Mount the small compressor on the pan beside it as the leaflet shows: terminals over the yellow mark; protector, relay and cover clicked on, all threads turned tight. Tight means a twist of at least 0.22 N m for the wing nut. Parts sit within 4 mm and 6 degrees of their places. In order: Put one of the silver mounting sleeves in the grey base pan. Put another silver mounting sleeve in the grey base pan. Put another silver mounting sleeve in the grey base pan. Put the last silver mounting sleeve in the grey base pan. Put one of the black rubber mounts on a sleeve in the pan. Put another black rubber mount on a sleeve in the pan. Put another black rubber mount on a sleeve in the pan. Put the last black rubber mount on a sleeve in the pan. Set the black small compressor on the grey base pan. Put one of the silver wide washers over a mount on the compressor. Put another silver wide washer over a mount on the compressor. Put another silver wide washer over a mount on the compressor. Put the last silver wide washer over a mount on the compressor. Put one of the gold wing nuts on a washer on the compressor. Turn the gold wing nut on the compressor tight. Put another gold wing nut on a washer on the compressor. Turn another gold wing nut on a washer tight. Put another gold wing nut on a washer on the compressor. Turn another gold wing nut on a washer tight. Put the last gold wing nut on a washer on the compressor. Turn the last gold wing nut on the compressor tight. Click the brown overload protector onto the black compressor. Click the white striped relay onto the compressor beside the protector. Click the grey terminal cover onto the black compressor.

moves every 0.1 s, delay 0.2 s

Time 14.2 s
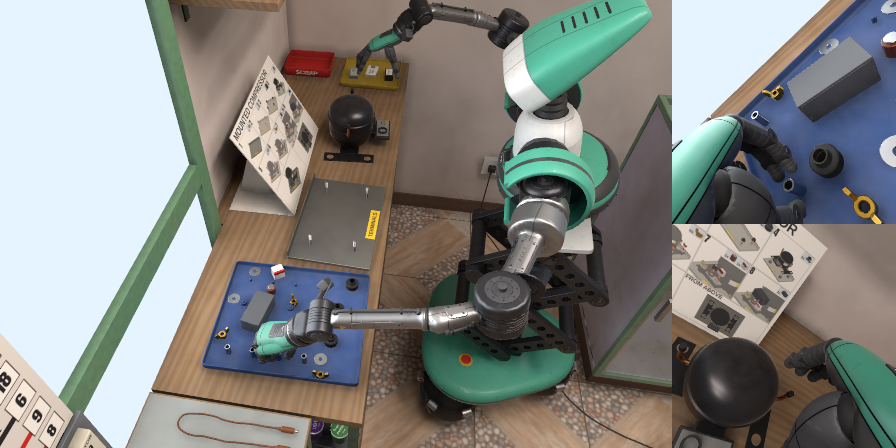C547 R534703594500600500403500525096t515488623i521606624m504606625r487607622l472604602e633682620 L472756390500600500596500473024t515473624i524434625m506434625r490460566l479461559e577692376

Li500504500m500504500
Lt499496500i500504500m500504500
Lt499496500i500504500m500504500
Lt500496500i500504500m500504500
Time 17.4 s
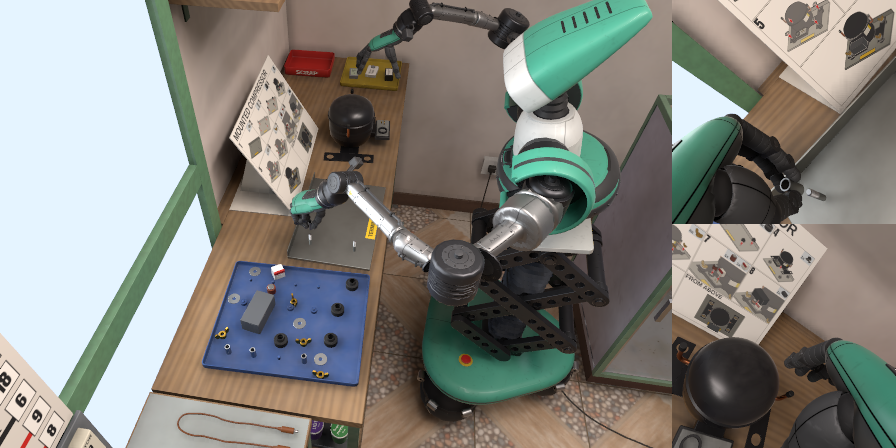C547 R535703594500600500403500525096t515488623i521606624m504606625r487607622l472604602e633682620 L488740475501600499589499455004t515464624i523444625m507446625r490458558l478459552e556688392

L511499556500503500500e479500537
L511499556500504501500e480500541
L511499556500504501500e483500542
L510502551500503500500e486501540
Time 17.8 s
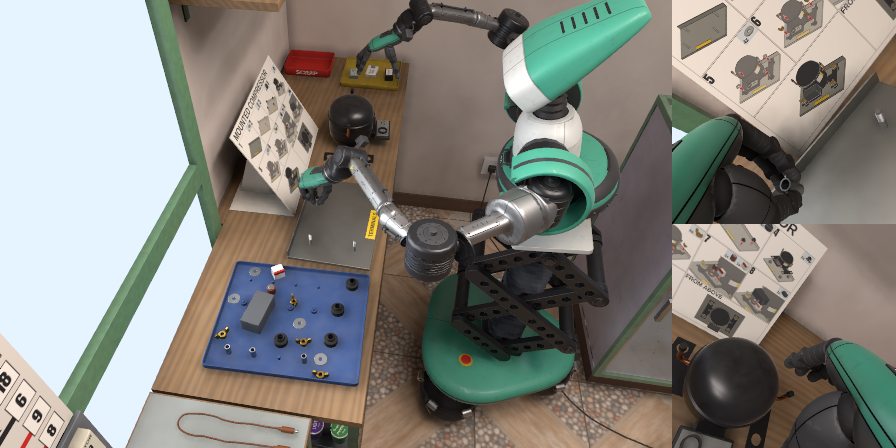C547 R534703594500600500403500525096t515488623i521606624m504606625r487607622l472604602e633682620 L491741495501600500587499451004t515464624i523444625m507446625r490458558l478459552e547688407

L508506542501503500500e490503534
L505509527
L502505512
hold
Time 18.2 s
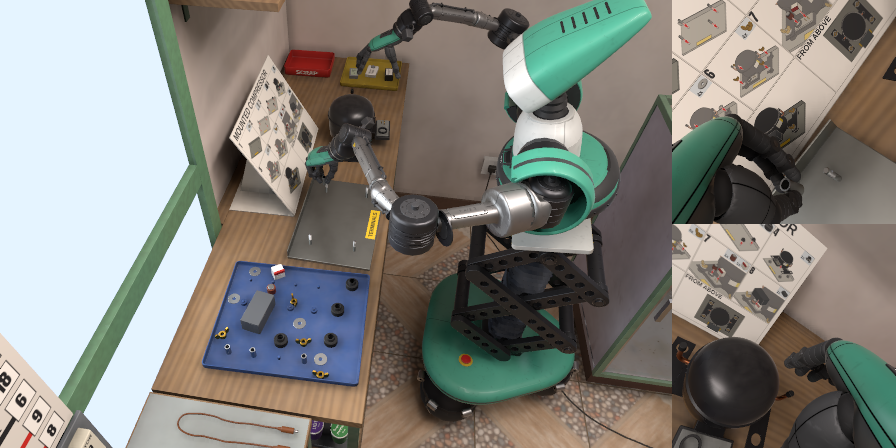C547 R535703594500600500403500525096t515488623i521606624m504606625r487607622l472604602e633682620 L496741518501600499584499446004t515464624i523444625m507446625r490458558l478459552e541688422

Lt500493498i500504499r500499499
hold
L501500501
L503503505500500501500
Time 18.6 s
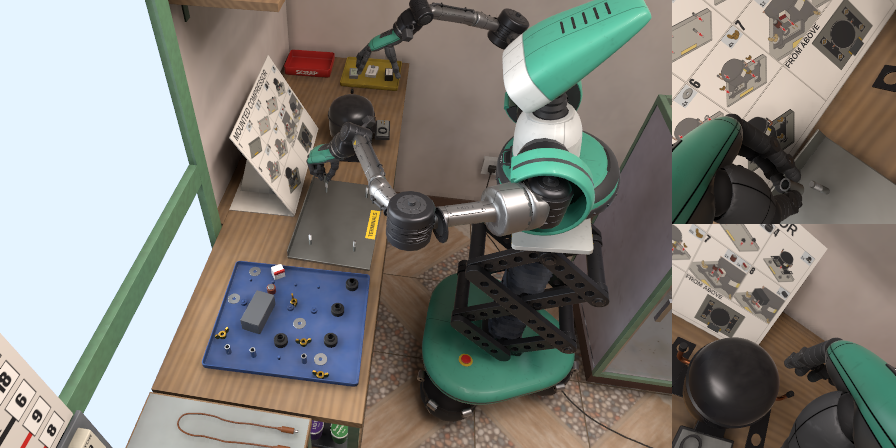C547 R535703594500600500403500525096t515488623i521606624m504606625r487607622l472604602e633682620 L496743521501600500584500446004t515464624i524444625m507446625r490458558l478459552e541689425

L505505510
L504506508500500501500t500495499
L501505503t500496499i499503499m499502499r500500501l500500501
L500504500r500501502
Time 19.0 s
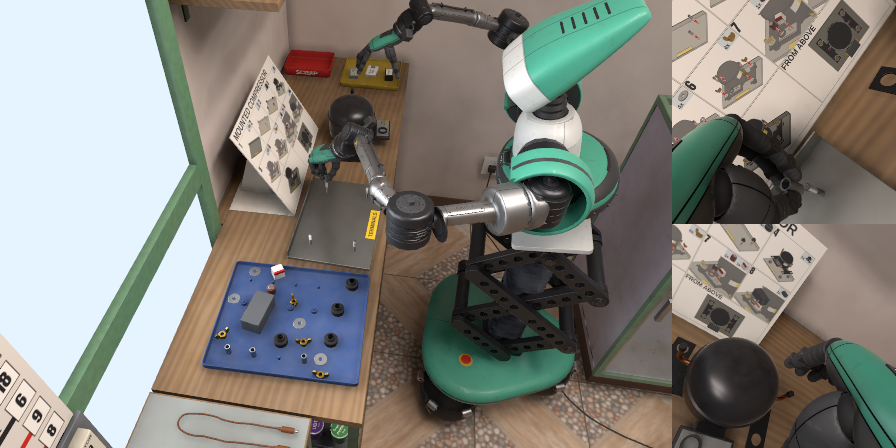C547 R534703594500600500403500525096t515488623i521606624m504606625r487607622l472604602e633682620 L497744523500600500584500446004t515464624i524444626m507446625r490457557l478459552e540690426

L499502499
L500501499l501500501
L502501499
L502501501
